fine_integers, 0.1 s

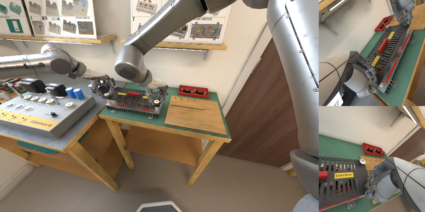R 546 -25 101, 0 0 -100, 52 -85 0, 22, tips 15 31 134, 27 70 135, 6 69 134, -11 46 60. L 631 238 99, 0 1 -100, -65 76 1, 23, tips 15 -31 134, 26 -70 135, 7 -70 135, -11 -46 60. Base. Head -5 41. Camera 139 -5 421, 75 -6 -65, -8 -100 0
54633,-2518,10101,30239,8504,61,2233,1534,3094,13399,2674,6980,13503,613,6913,13400,-1081,4643,6010,63148,23786,9938,10794,-29480,-98,2297,1537,-3105,13397,2599,-7001,13510,719,-7045,13531,-1085,-4623,5989,0,0,0,-823,7078

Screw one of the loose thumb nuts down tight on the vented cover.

54667,-2507,10074,27106,15956,38,2601,1542,2842,13305,2679,7061,13448,613,7143,13391,-1102,4562,6072,63126,23721,9903,16465,-26757,-79,2672,1545,-3009,13397,2551,-7225,13513,714,-7194,13504,-1083,-4611,6019,12,12,0,-818,7078
